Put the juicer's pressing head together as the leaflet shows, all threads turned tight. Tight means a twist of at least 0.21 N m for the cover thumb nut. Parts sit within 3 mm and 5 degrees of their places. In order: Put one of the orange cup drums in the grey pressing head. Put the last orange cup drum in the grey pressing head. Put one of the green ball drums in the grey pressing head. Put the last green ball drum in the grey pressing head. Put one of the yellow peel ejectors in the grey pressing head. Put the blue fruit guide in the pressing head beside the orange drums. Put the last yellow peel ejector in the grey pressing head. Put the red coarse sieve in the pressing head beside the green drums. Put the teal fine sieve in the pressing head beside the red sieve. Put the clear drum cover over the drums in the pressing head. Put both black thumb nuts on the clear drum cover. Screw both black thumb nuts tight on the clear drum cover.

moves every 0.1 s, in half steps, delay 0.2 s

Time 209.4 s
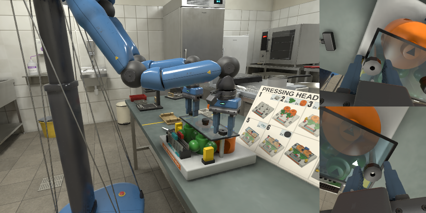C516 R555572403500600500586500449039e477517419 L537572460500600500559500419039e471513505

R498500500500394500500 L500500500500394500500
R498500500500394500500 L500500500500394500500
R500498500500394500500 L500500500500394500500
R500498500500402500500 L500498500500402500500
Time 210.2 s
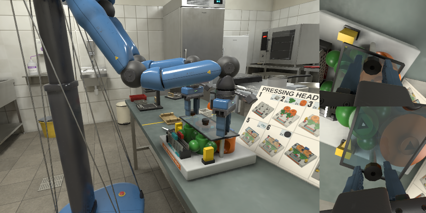C516 R555572403500600500559500581039e477517419 L537572460500600500586500552039e471513505

hold
R498498500500500500500
hold
hold
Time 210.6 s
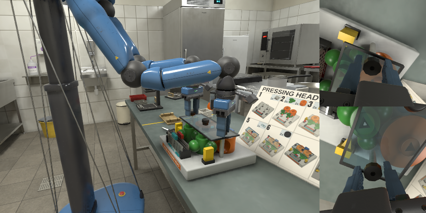C516 R555572403500600500559500581039e477517419 L537572460500600500585500552030e471513505

hold
R500500500500508500500 L500500500500508500500
R500500500500546500500 L500500500500546500490
R500500500500584500500 L500500500500586500500
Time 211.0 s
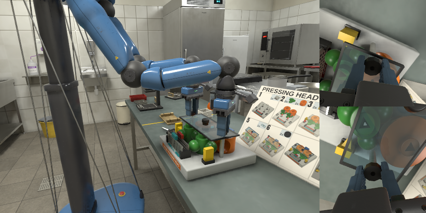C516 R555572403500600500558500581031e477517419 L537572460500600500585500552030e471513505

R500500500500602500500 L500500500500602500500
R500500500500606500500 L500500500500604500500
R500500500500606500500 L500500500500606500500
R500500500500606500500 L498500500500606500500
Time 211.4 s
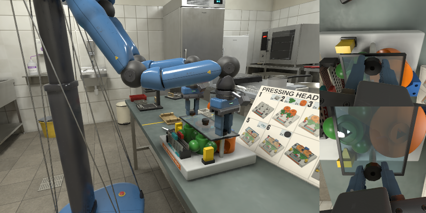C516 R555572403500600500595500531031e477517419 L537572460500600500600500491029e471513505

R500500500500606500500 L498500500500606498500
R500500500500606500500 L498500500500606500500
R500500500500606500500 L498500500500606500500
R500500500500606500500 L498500500500608500500
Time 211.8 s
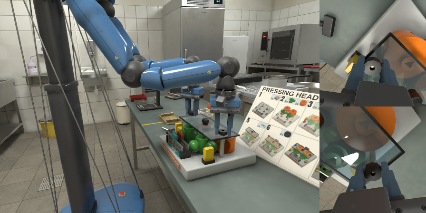C516 R555572403500600500588500453031e477517419 L537572460500600500563500422029e471513505

R502500500500606500500 L498500500500608502500
R502500500500606500500 L498500500500606502500
R502500500500606500500 L498500502500606500500
R502500500500606500500 L498500502500606500500
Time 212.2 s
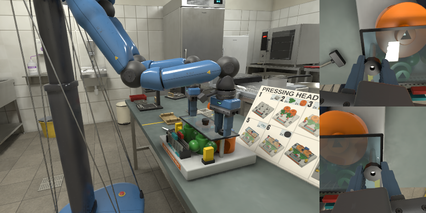C516 R555572403500600500527500404031e477517419 L537572459500600500486500401029e471513505

R502500500500606500500 L498500502500606500500
R502500500498606500500 L498500502500606500500
R502500498498606500500 L498500502502606500500
R500500498500606500500 L498500502502606500500
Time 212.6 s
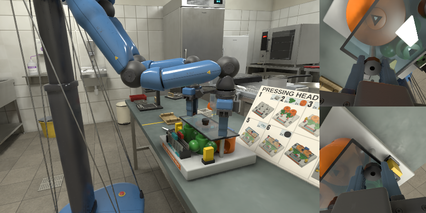C516 R555572403500600500449500414031e477517419 L537572459500600499419500441029e471513505

R500500498500606500500 L498500502502606500500
R500500498498606500500 L500500502500606500500
R500500498498606500500 L500500504500606500500
R500500498500606500500 L500500504500606500500
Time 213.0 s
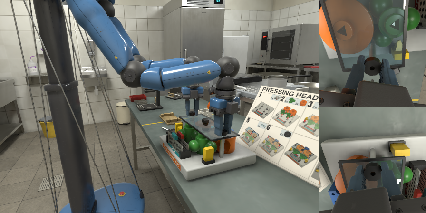C516 R555572403500600500405500468031e477517419 L537572459500600500400500508029e471513505

R500500498500606500500 L500500502500606500500
R500500498500606500500 L500500502500606498500
R500500498500606500500 L500500502500606498500
R500500498500606500500 L500500502500604500500
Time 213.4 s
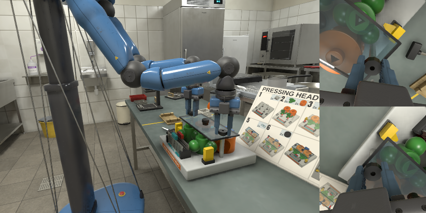C516 R555572403500600500416500554031e477517419 L537572459499600500445500584029e471513505

R498500500500606500500 L502500502500604500500
R498500500500600502500 L502500502500600500500
R498500500500562502500 L502500500500562500500
hold
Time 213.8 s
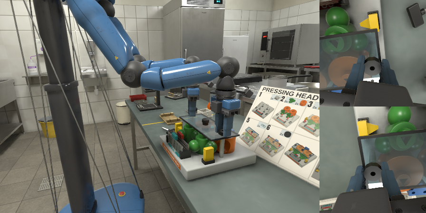C516 R555572403500600500472500596031e477517419 L537572460500600500512500599029e471513505

L500500500500504498500
R498500500500500500500
hold
R498500500500500500510 L500500500500498500510
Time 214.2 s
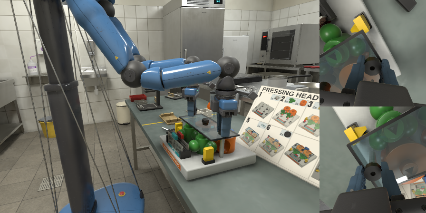C516 R555572403500600500499500600031e477517419 L537572460500600500539500592029e471513505

R498500500500500500508
hold
hold
hold
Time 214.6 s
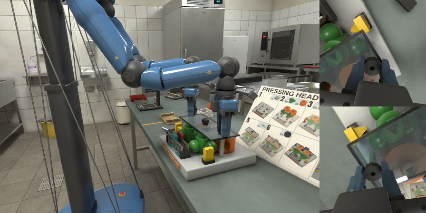C516 R555572403500600500499500600031e477517419 L537572460500600500538500592029e471513505

hold
R500500500500492500500 L500498500500494500500
R500500500500454500500 L500498500500456500500
R500498500500416500500 L500498500500416500500
